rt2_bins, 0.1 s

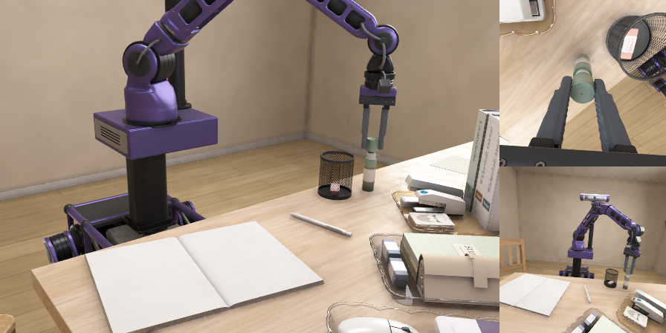R 491 345 870, 0 0 -100, -75 -66 0, 27. Camera 1202 -590 1193, -74 59 -32, 61 79 2

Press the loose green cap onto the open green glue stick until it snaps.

0 128 128 129 128 128 128 222
